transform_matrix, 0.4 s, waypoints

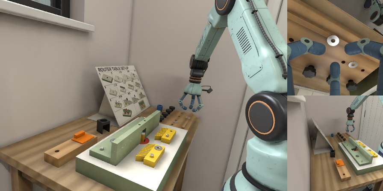R 186 -424 53, 1 1 -100, 11 99 1, 34, tips 0 -25 132, 22 12 132, -21 12 132. Base. Camera 167 481 312, 29 -93 -23, -94 -32 10
matrix: -0.994 0.110 0.007 0.186 0.110 0.994 0.008 -0.424 -0.006 0.009 -1.000 0.053; gripper: 0.034; thumb: 0.000 -0.025 0.132; index: 0.022 0.012 0.132; middle: -0.021 0.012 0.132
base: 0.000 0.000 0.000

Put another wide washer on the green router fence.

matrix: -0.995 0.102 0.007 0.187 0.102 0.995 0.003 -0.426 -0.006 0.004 -1.000 0.005; middle: -0.022 0.012 0.132
